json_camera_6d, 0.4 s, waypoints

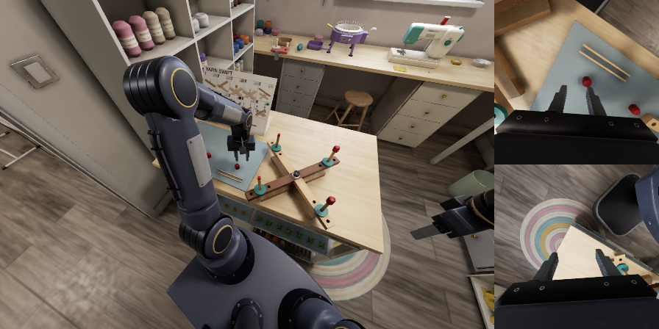R 471 170 422, 0 59 81, -98 18 -13, 70. L -23 -29 749, 1 61 80, -100 2 0, 36. Base. Head 37 54. Camera 674, 0 -59 -81
{"right": {"position": [0.471, 0.170, 0.422], "rotation": [0.222, 0.785, -0.579, -0.975, 0.180, -0.129], "gripper": 0.070}, "left": {"position": [-0.023, -0.029, 0.749], "rotation": [0.014, 0.796, -0.605, -1.000, 0.016, -0.002], "gripper": 0.036}, "base": [0.000, 0.000, 0.000], "head": [0.651, 0.936]}

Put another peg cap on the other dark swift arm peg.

{"right": {"position": [0.471, 0.170, 0.422], "rotation": [0.222, 0.785, -0.579, -0.975, 0.180, -0.129], "gripper": 0.070}, "left": {"position": [-0.049, -0.022, 0.762], "rotation": [-0.060, 0.801, -0.596, -0.998, -0.044, 0.041], "gripper": 0.036}, "base": [0.000, 0.000, 0.000], "head": [0.651, 0.936]}
